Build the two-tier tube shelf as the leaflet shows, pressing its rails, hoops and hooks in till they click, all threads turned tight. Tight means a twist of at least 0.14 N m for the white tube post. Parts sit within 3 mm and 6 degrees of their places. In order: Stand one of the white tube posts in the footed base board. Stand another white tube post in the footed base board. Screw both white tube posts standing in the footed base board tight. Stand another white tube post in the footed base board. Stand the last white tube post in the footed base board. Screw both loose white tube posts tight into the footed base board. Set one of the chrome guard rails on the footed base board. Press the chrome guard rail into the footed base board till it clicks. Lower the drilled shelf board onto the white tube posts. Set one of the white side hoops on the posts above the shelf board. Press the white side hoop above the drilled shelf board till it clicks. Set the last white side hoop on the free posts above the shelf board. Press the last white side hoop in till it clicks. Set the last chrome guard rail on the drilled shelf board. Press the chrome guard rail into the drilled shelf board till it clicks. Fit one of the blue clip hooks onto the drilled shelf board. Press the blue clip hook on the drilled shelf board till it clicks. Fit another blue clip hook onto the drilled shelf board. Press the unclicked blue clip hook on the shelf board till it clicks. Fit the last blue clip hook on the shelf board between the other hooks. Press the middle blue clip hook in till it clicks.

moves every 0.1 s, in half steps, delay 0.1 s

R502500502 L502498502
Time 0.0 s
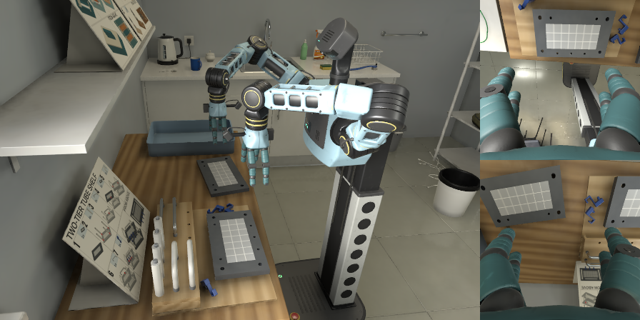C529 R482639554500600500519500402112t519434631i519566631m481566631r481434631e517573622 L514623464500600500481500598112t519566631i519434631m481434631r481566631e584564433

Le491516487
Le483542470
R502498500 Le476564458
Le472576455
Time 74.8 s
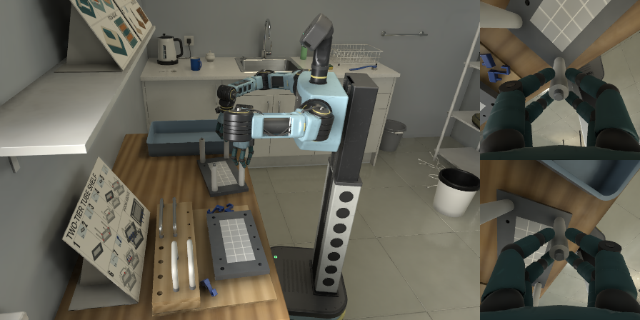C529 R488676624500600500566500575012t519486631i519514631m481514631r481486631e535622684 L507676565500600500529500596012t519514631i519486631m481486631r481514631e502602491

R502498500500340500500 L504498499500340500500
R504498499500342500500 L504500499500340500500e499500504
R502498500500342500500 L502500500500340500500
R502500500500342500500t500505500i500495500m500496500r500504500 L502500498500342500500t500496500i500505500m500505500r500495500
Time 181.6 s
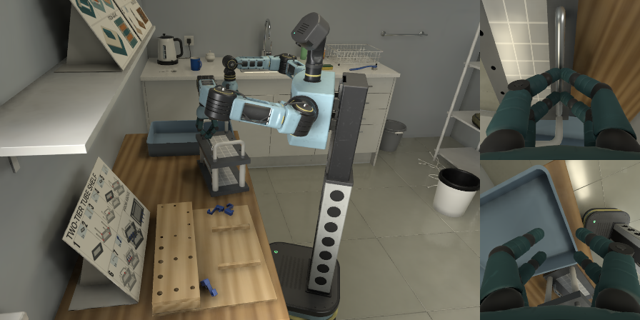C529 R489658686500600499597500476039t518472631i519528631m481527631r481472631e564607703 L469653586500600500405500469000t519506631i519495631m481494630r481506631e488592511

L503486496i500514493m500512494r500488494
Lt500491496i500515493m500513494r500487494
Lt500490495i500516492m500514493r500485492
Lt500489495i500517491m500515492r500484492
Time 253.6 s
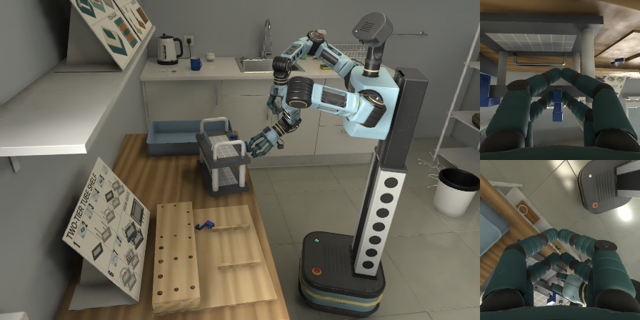C529 R548646635500600500586500450001t519489630i519507627m481508628r481491628e593578697 L518674585424559473534500406000t519508630i519495630m481487631r481506631e556591542

Rt500509496i500487494m500487494r500513494
Rt500521488i500471481m500471480r500529480
Rt500526483i500465472m500465471r500535471
Rt500520488i500473480m500472479r500528479
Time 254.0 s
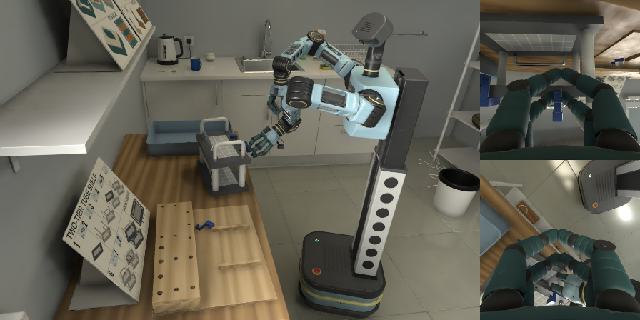C529 R548646635500600500586500450000t519493628i519502626m481505627r481495626e593578697 L518674585424559473534500406000t519508630i519495630m481487631r481506631e556591542

Rt500514492i500481487m500480487r500520487
Rt500508496i500490493m500488493r500512493 L502500499
Rt500501500i500499499m500497499r500503499 L497506497498500499500
Rt500496502i500506503m500505503r500495503 L489512495
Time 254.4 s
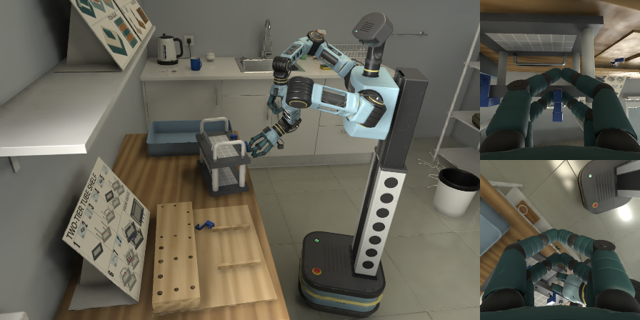C529 R548646635500600500586500450000t519492628i519503626m481506627r481494627e593578697 L517674584424559473534499406000t519508630i519495630m481487631r481506631e556591542

Rm500505502 L489516495
Ri500504502 L491516495
Rt500510495i500486492m500485492r500514492 L497514497
Rt500522487i500470478m500469478r500530478 L501512498i500504499
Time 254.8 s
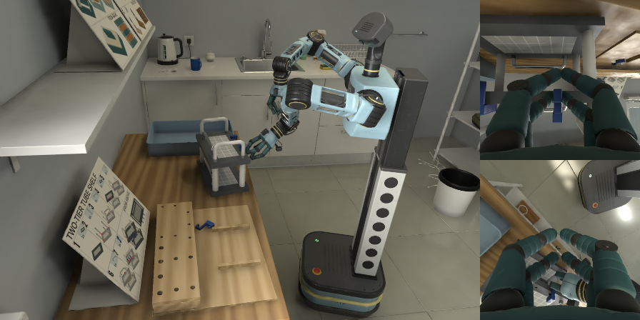C529 R548646635500600500586500450000t519491629i519505627m481507628r481493628e593578697 L515677584425559472534499406000t519508630i519495630m481488631r481506631e555593542

Rt500525483i500466471m500466471r500534471
Rt500518489i500475481m500474480r500526480
Rt500512494i500483489m500482488r500518488
Rt500505498i500492495m500491495r500510495
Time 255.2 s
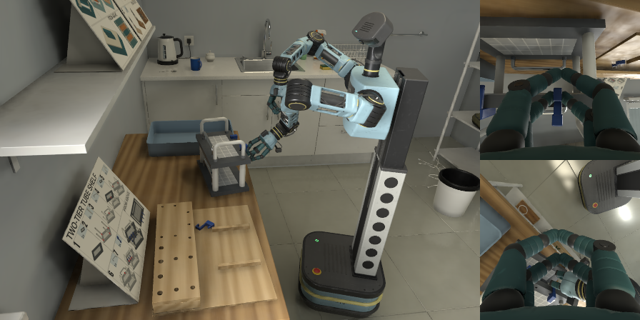C529 R548646635500600500586500450000t519493628i519503626m481505626r481495627e593578697 L515678584424559472534499406000t519508630i519495631m481488631r481506631e555594542

Rt500499501i500501500m500499500r500501500
Rt500495502i500506503m500505503r500495502
Rm500505502r500495502
hold
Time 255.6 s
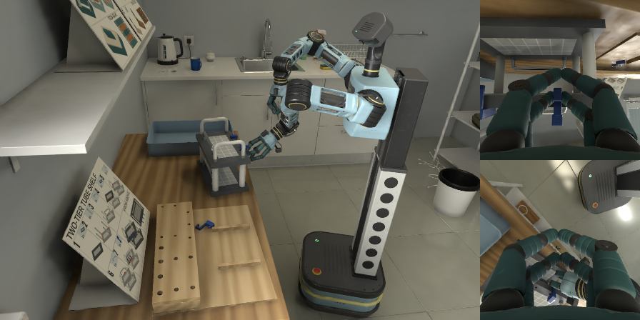C529 R548646635500600500586500450002t519489630i519507628m481508629r481491628e593578697 L515678584424559472534499406000t519508630i519495631m481488631r481506631e555594542

Rt500512494i500484491m500484491r500516491
Rt500523486i500469477m500468477r500532477
Rt500525484i500467472m500466472r500534472
Rt500518488i500474479m500473479r500527479
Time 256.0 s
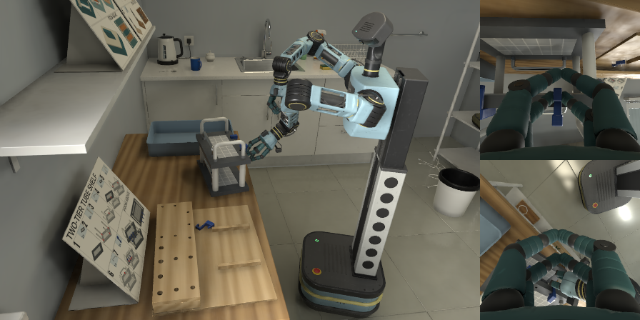C529 R548646635500600500586500450000t519493627i519503626m481505626r481495626e593578697 L516678584424559472534499406000t519508630i519495631m481488631r481506631e555594542

Rt500512493i500482488m500481487r500519487
Rt500506497i500490494m500489493r500511493 Li500503498
Rt500500501i500499500m500498499r500502499
Rt500495503i500507503m500506503r500494503
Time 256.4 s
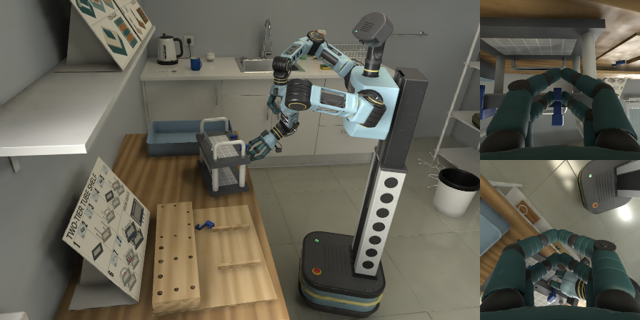C529 R548646635500600500586500450000t519492628i519503626m481506627r481494627e593578697 L516678584424559472534499406000t519508630i519495630m481488631r481506631e555594542

hold
Rt500498501i500503501m500502501r500498501
Rt500512494i500483491m500482490r500518490
Rt500524485i500468477m500467476r500533476
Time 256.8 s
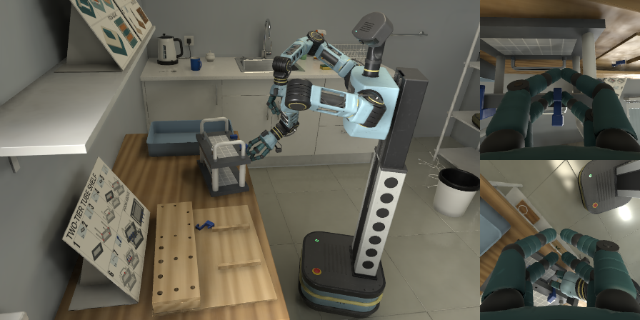C529 R548646635500600500586500450000t519491629i519505627m481506627r481493627e593578697 L516678584424559472534499406000t519508630i519495630m481488631r481506631e555594542

Rt500524483i500468473m500467472r500533472
Rt500518489i500476481m500474480r500526480
Rt500512494i500484489m500482488r500518488
Rt500506497i500492495m500490494r500510494
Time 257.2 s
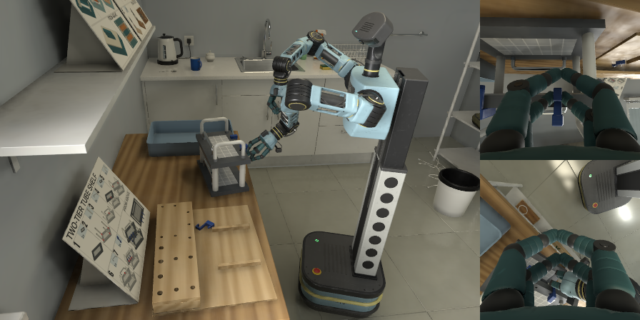C529 R548646635500600500586500450000t519493628i519502625m481505626r481495626e593578697 L516678584424559472534499406000t519508630i519495630m481488631r481506631e555594542

Rt500499501i500501501m500499500r500501500
Rt500495503i500507504m500506503r500494503
Rt500495502i500507503
Rt500500499i500500499m500499499r500501499
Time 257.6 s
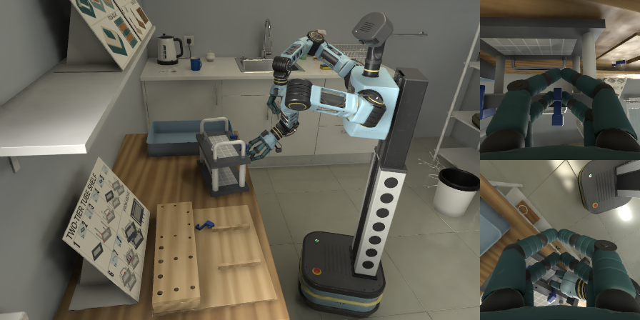C529 R548646635500600500586500450001t519489630i519506628m481508628r481491628e593578697 L516678584424559472534499406000t519508630i519495630m481488631r481506631e555594542

Rt500515492i500480487m500479487r500521487
Rt500525484i500467473m500466473r500534473
Ri500471477m500470476r500530476
Rt500515492i500480486m500478484r500522485
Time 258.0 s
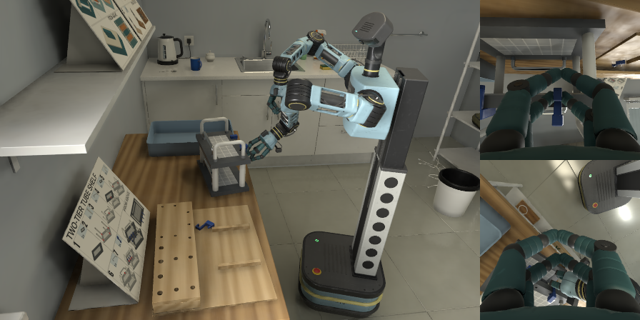C529 R548646635500600500586500450000t519493627i519502624m481505626r481495626e593578697 L516678584424559472534499406000t519508630i519495630m481488631r481506631e555594542

Rt500508496i500488493m500486491r500514492
Rt500502500i500497499m500495498r500505498
Rt500496502i500506503m500504502r500496502
Rt500495503i500507504m500506503r500494503
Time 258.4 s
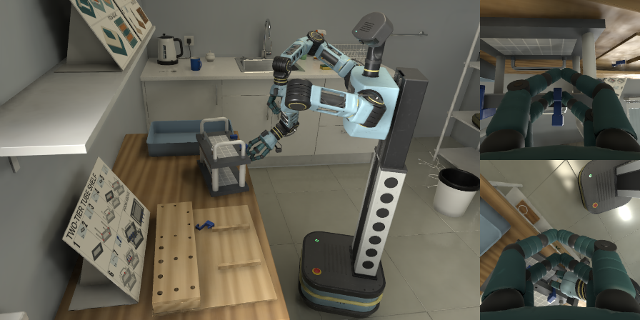C529 R548646635500600500586500450000t519491628i519504626m481506627r481493627e593578697 L516678584424559472534499406000t519508630i519495630m481488631r481506631e555594542

Rt500496502i500506503
Rt500507497i500490495m500489495r500510495
Rt500520489i500473482m500472482r500528482
Rt500527482i500465471m500464471r500536471
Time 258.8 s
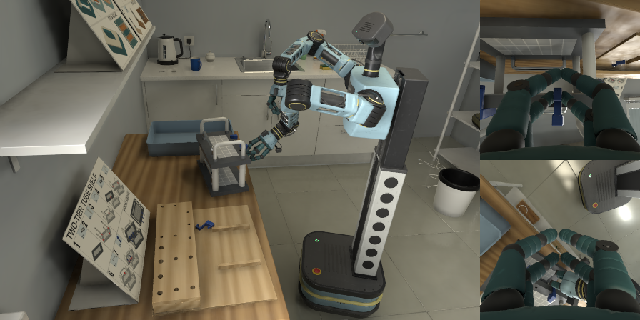C529 R548646635500600500586500450000t519492628i519503626m481505627r481494627e593578697 L516678584424559472534499406000t519508630i519495630m481488631r481506631e555594542

Rt500520488i500474480m500472479r500528479
Rt500513493i500482489m500480487r500520487
Rt500507497i500491495m500488493r500512493
Rt500501500i500499500m500497499r500503499
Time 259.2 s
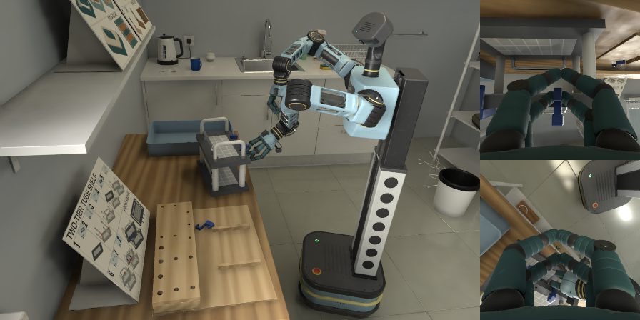C529 R548646635500600500586500450000t519492628i519502625m481505627r481495627e593578697 L516678584424559472534499406000t519508630i519495630m481488631r481506631e555594542

Rt500495502i500507503m500505502r500495502
Rm500505502r500495502
hold
Rt500510496i500488494m500487494r500513494
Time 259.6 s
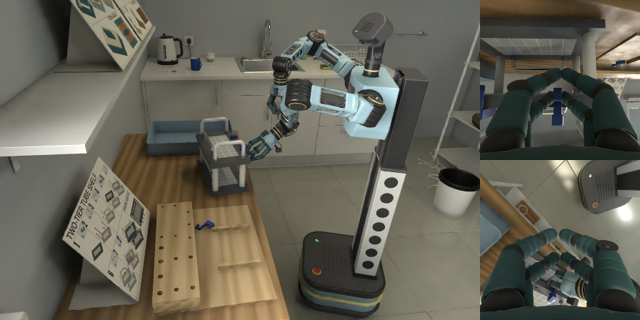C529 R548646635500600500586500450003t519488630i519508628m481509629r481491628e593578697 L516678584424559472534499406000t519508630i519495630m481488631r481506631e555594542

Rt500522488i500471481m500471480r500529481
Rt500526483i500465472m500465471r500534472
Rt500519488i500474480m500473479r500527479
Rt500513493i500482488m500481487r500519487
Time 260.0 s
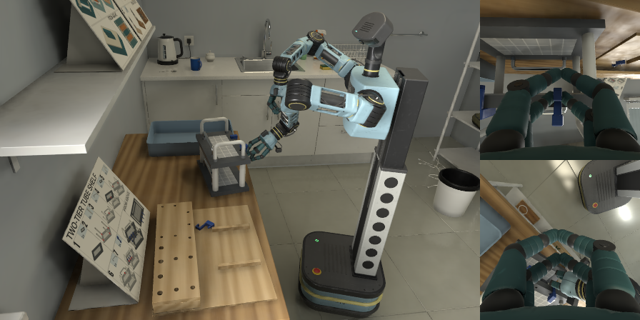C529 R548646635500600500586500450000t519493628i519502626m481505627r481495626e593578697 L516678584424559472534499406000t519508630i519495630m481488631r481506631e555594542

Rt500506497i500491494m500490494r500510494
Rt500500501i500500499m500499499r500501499 Li500504499
Rt500496503i500506503m500505503r500494503
Rt500496502m500505502
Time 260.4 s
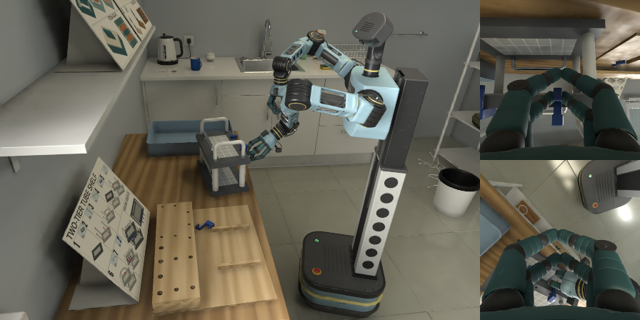C529 R548646635500600500586500450000t519491629i519505626m481507628r481493627e593578697 L516678584424559472534499406000t519508630i519495630m481488631r481506631e555594542

Rt500499500i500501501m500501500r500499500
Rt500514492i500482489m500481488r500519488
Rt500525484i500468475m500467475r500534475
Rt500522485i500469475m500469475r500531475
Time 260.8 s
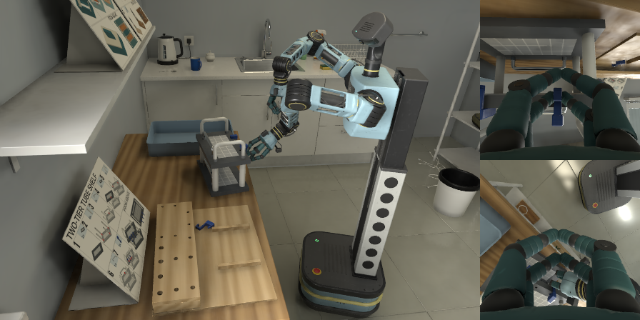C529 R548646635500600500586500450000t519493628i519503626m481505626r481495626e593578697 L516678584424559472534499406000t519508630i519495631m481488631r481506631e555594542

Rt500515491i500478484m500477484r500523484
Rt500509495i500486491m500485491r500515491
Rt500503499i500495497m500493497r500506497
Rt500497502i500504502m500503502r500497502
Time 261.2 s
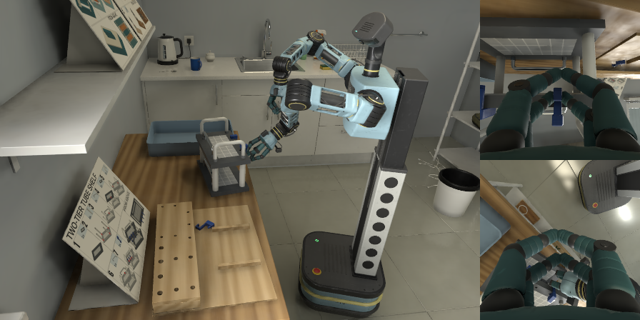C529 R548646635500600500586500450000t519492628i519503626m481505626r481494626e593578697 L516678584424559472534499406000t519508630i519495631m481488631r481506631e555594542

Rt500495503i500507503m500506503r500494503 Li500503498
Rt500496502m500505502 L502498501
Rt500505498i500494498m500493497r500507497 L502488501
Rt500518490i500476485m500475484r500525484 L502482501
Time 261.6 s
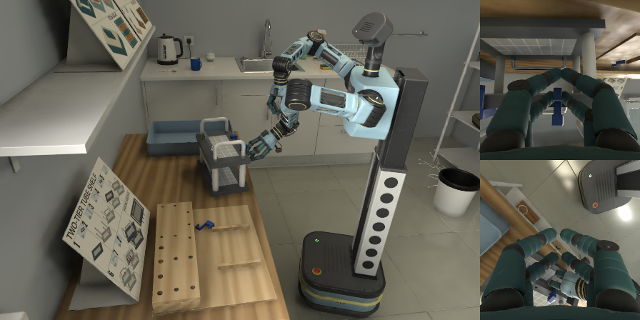C529 R548646635500600500586500450002t519489630i519507628m481509628r481491628e593578697 L516677584425559472534499406000t519508630i519495630m481488631r481506631e555593542

Rt500527482i500464471m500464471r500536471 L502482499
Rt500520487i500472478m500471477r500529477
Rt500514492i500480486m500478486r500521486
Rt500508496i500488493m500487492r500513492
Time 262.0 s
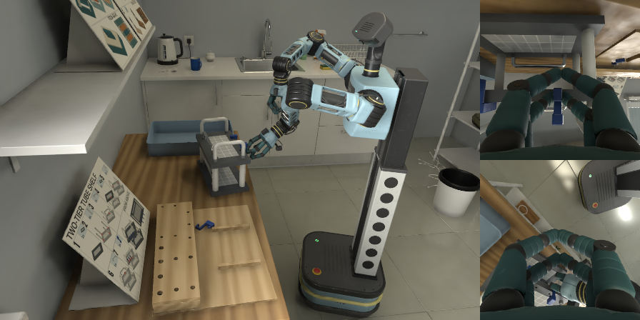C529 R548646635500600500586500450000t519493628i519503626m481505627r481495626e593578697 L516675584425559472534499406000t519508630i519495630m481488631r481506631e555592542

Rt500501499i500497498m500496498r500504498
Rt500495503i500506503m500505503r500495503
Ri500506503
Rm500504502r500496502
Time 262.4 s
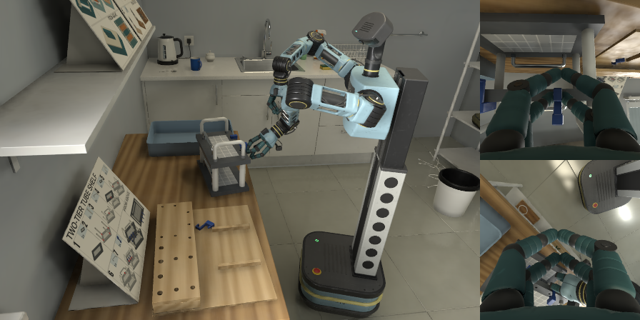C529 R548646635500600500586500450002t519489630i519507628m481508629r481491629e593578697 L516675584425559472534499406000t519508630i519495630m481488631r481506631e555592542

Rt500507497i500491496m500490495r500510495
Rt500520488i500474483m500474482r500526482
Rt500527482i500465471m500464471r500536471
Rt500521486i500471477m500470476r500530476
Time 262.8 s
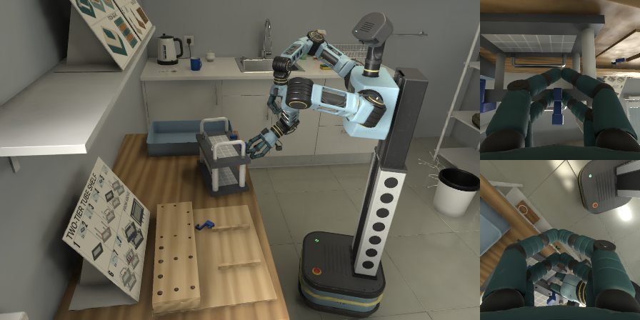C529 R548646635500600500586500450000t519493628i519503626m481505627r481495626e593578697 L516675584425559472534499406000t519508630i519495630m481488631r481506631e555592542

Rt500515491i500479485m500477484r500522485
Rt500509495i500487492m500486491r500514491
Rt500502499i500496498m500495497r500505497
Rt500496502i500505503m500504502r500496502
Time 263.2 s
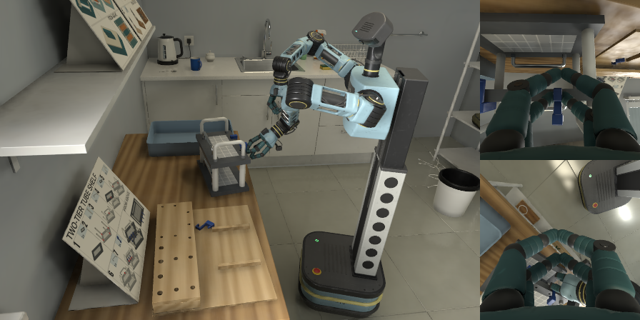C529 R548646635500600500586500450000t519492628i519503626m481505627r481494627e593578697 L516675584425559472534499406000t519508630i519495630m481488631r481506631e555592542

Rt500496502i500506503m500505502r500495502
Rr500496502
Rt500504499i500495498m500494498r500506498
Rt500517491i500477486m500476486r500524486
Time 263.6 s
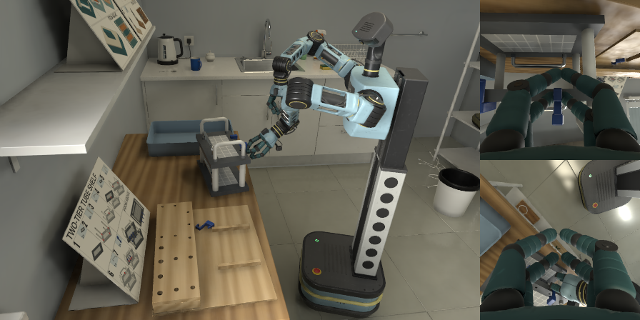C529 R548646635500600500586500450001t519489630i519507628m481508628r481491628e593578697 L516675584425559472534499406000t519508630i519495630m481488631r481506631e555592542

Rt500526483i500465472m500465472r500535472
Rt500522486i500471476m500469476r500531476
Rt500515491i500479484m500477484r500523484
Rt500509495i500487491m500485491r500514491
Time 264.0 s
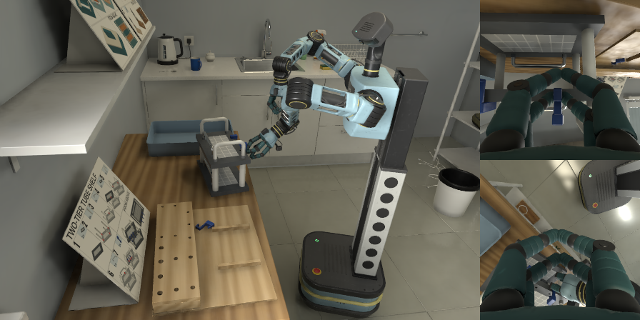C529 R548646635500600500586500450000t519493628i519502626m481505627r481495627e593578697 L516675584425559472534499406000t519508630i519495630m481488631r481506631e555592542

Rt500502499i500496498m500494497r500506497
Rt500496502i500505503m500504502r500496502
Rt500496502i500506503m500505502r500495502
hold
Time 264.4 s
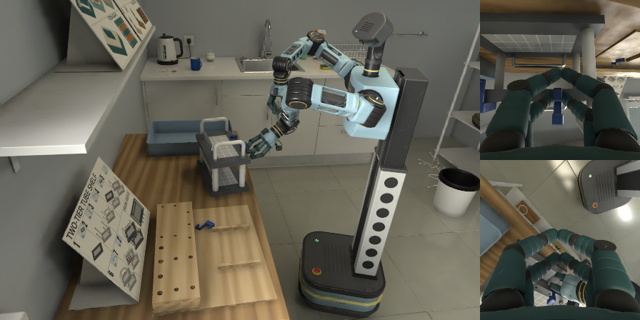C529 R548646635500600500586500450000t519489630i519506628m481508628r481492628e593578697 L516675584425559472534499406000t519508630i519495630m481488631r481506631e555592542

Rt500509496i500488493m500488493r500513493
Rt500521488i500472480m500471480r500529480
Rt500525483i500466472m500466472r500534472
Rt500519488i500474479m500473479r500527479
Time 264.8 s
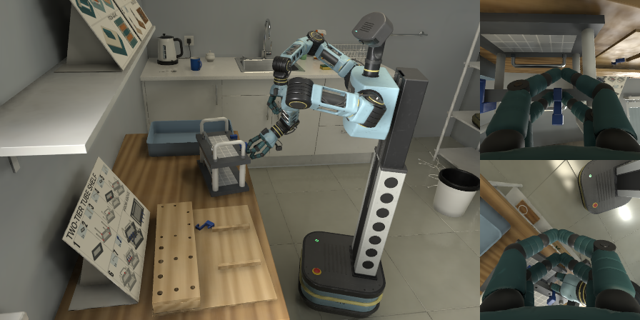C529 R548646635500600500586500450000t519493628i519503626m481505626r481495626e593578697 L516675584425559472534499406000t519508630i519495630m481488631r481506631e555592542

Rt500512493i500482487m500480487r500520487
Rt500506497i500490494m500489494r500511494
Rt500500501i500499499m500498499r500502499
Rt500495502i500507503m500506502r500494502
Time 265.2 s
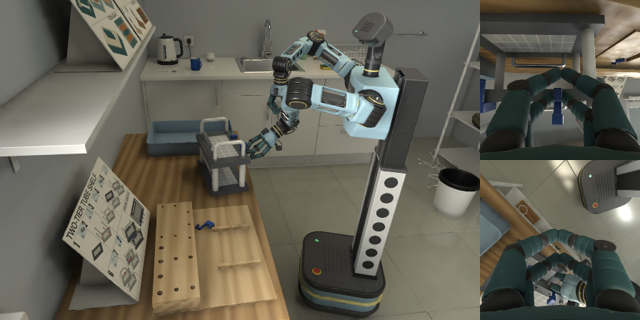C529 R548646635500600500586500450000t519492628i519503626m481506627r481494627e593578697 L516675584425559472534499406000t519508630i519495630m481488631r481506631e555592542

Rm500505502r500495502
Rt500498501i500503502m500502501r500498501 Li500504499
Rt500512494i500483490m500483490r500518490
Rt500524486i500468477m500468477r500532477
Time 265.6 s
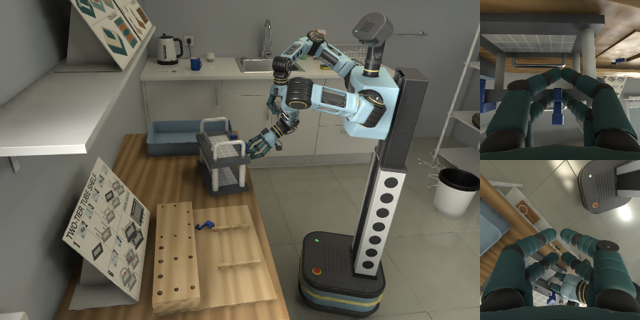C529 R548646635500600500586500450003t519489630i519508628m481509628r481491628e593578697 L516675584425559472534499406000t519508630i519495630m481488631r481506631e555592542

Rt500524484i500468473m500467473r500533473
Rt500517489i500476482m500475481r500525481
Rt500511494i500484490m500483489r500517489
Rt500505498i500493496m500491495r500509495
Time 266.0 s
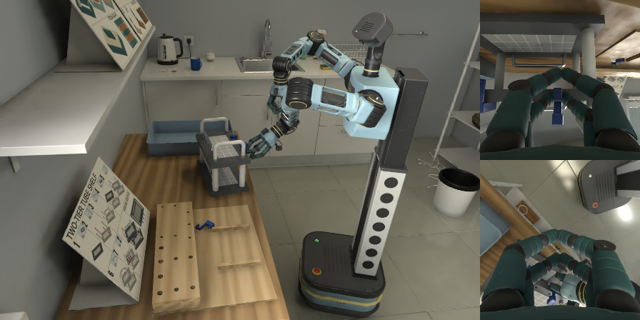C529 R548646635500600500586500450000t519492628i519502625m481505626r481495626e593578697 L516675584425559472534499406000t519508630i519495631m481488631r481506631e555592542

Rt500499501i500502501m500500501r500500501
Rt500495503i500508504m500506503r500494503
Ri500507503
Rt500500501i500501501m500502500r500498500
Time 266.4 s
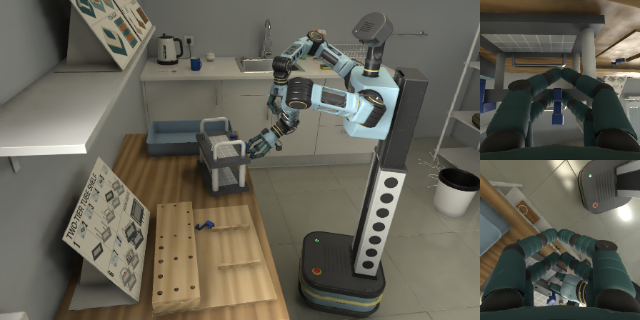C529 R548646635500600500586500450002t519489630i519507628m481508628r481492628e593578697 L516675584425559472534499406000t519508630i519495631m481488631r481506631e555592542

Rt500514493i500481490m500482490r500518490
Rt500525485i500467476m500467476r500533476 Li500503498
Rt500524483i500468473m500467473r500533473
Rt500518488i500475480m500474480r500526480
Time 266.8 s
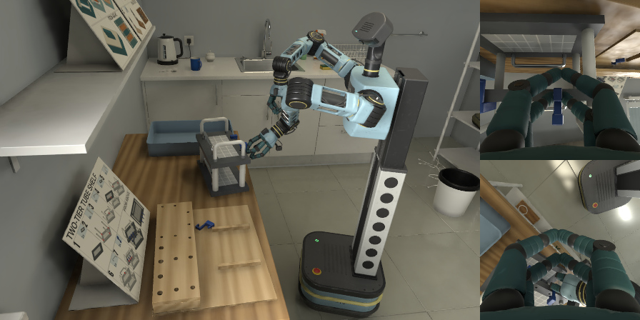C529 R548646635500600500586500450000t519493628i519502626m481505626r481495626e593578697 L516675584425559472534499406000t519508630i519495630m481488631r481506631e555592542

Rt500512493i500483488m500482488r500518488
Rt500506497i500491494m500490494r500510494
Rt500500501i500501500m500499499r500500499
Rt500495502i500507503m500506503r500494503
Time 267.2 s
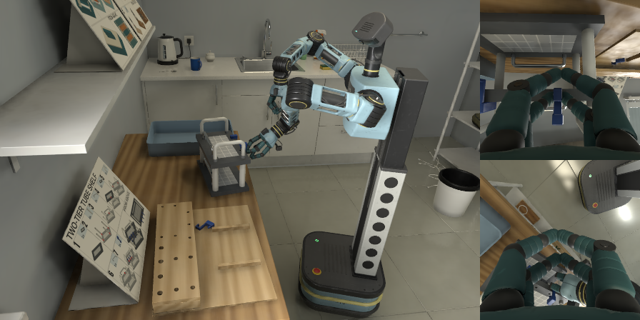C529 R548646635500600500586500450000t519492628i519503626m481505627r481494626e593578697 L516675584425559472534499406000t519508630i519495630m481488631r481506631e555592542

hold
Rm500504502
Rt500512494i500484491m500484491r500516491
Rt500523486i500469478m500468477r500532477
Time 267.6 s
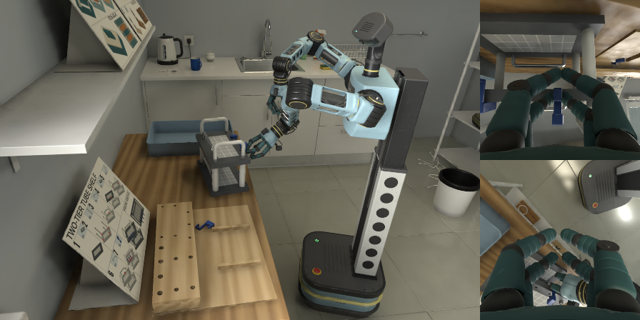C529 R548646635500600500586500450000t519491629i519506627m481507628r481492628e593578697 L516675584425559472534499406000t519508630i519495630m481488631r481506631e555592542

Rt500525484i500467473m500466472r500534472
Rt500519489i500474480m500473479r500527479
Rt500513493i500482487m500480486r500520486 L502498501501500498500
Rt500507497i500490494m500488493r500511493 L500498500505502491500
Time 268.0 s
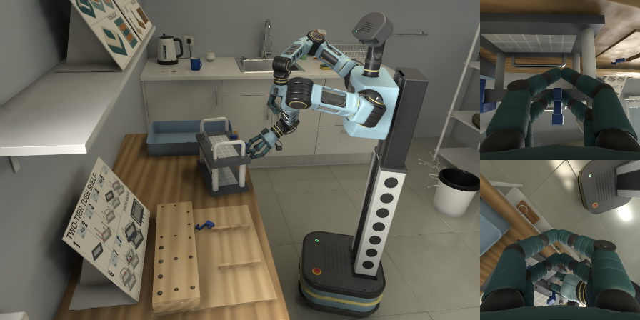C529 R548646635500600500586500450000t519493627i519503625m481505626r481495626e593578697 L516675584425560472534499406000t519508630i519495630m481488631r481506631e555592542

Rt500501500i500499499m500497499r500502499 L500496500510502484500
Rt500494503i500507503m500506503r500494503 L500498500511504482500
L501500498510502484500
L501506498
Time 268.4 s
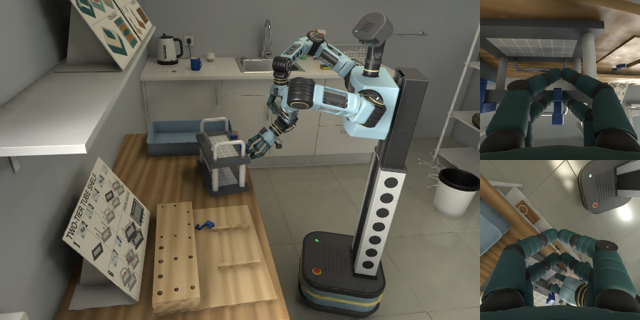C529 R548646635500600500586500450003t519488630i519507627m481509628r481491628e593578697 L515675584430567477532501405000t519508630i519495630m481488631r481506631e556591537

Rt500509495i500488494m500487493r500513493 L502510501
Rt500522487i500471481m500471480r500530480 L502508501
Rt500527483i500465472m500465471r500536471 L502504501
Rt500519489i500475481m500473480r500527480
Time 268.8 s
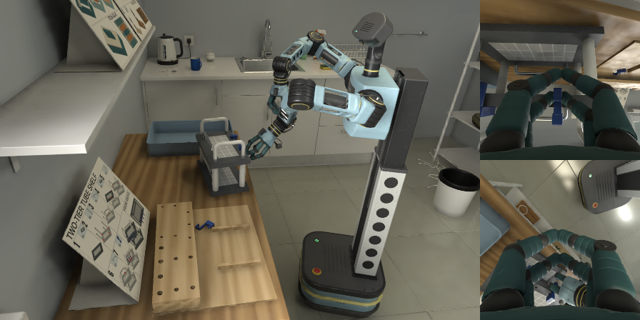C529 R548646635500600500586500450000t519493627i519502625m481505626r481495626e593578697 L515677584431569477532501405000t519508630i519495630m481488631r481506631e556591536

Rt500513494i500483489m500481488r500519488
Rt500506497i500491495m500489494r500510494
Rt500500501i500500501m500498500r500501500
Rt500496502i500507503m500505502r500495502
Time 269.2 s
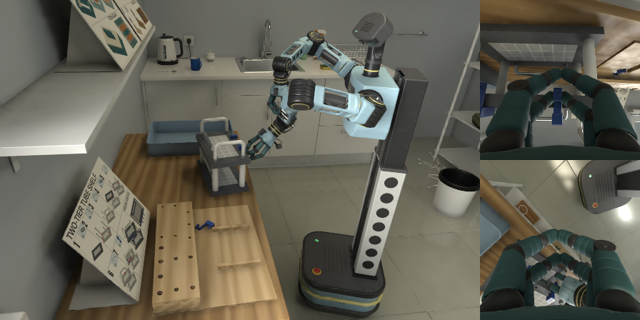C529 R548646635500600500586500450000t519492628i519503626m481505627r481494627e593578697 L515677584431569477532501405000t519508630i519495630m481488631r481506631e556591536

Rt500496502m500505502r500495502
Rr500497502
Rt500510495i500486492m500485492r500515492
Rt500522487i500470479m500469479r500530479
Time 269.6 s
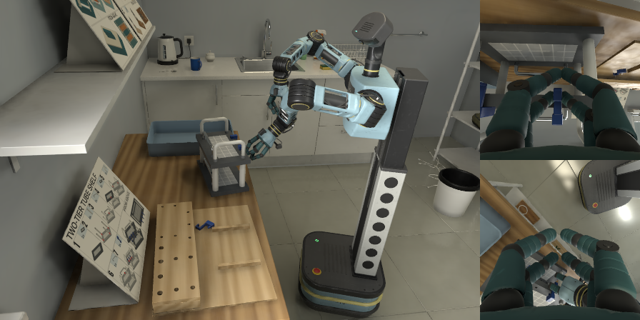C529 R548646635500600500586500450000t519490629i519506627m481507628r481493628e593578697 L515677584431569477532501405000t519508630i519495630m481488631r481506631e556591536

Rt500526483i500466472m500466472r500534472
Rt500520488i500473480m500472478r500528478
Rt500514492i500481487m500480486r500520486
Rt500508497i500489494m500488493r500512493
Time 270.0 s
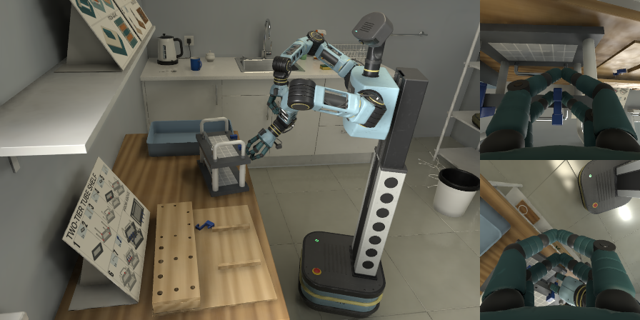C529 R548646635500600500586500450000t519493628i519502625m481504626r481495627e593578697 L515677584431569477532501405000t519508630i519495630m481488631r481506631e556591536

Rt500501500i500498500m500497499r500503499
Rt500496502i500507503m500506502r500495502
Rt500496502m500506502r500495502
Rm500504502
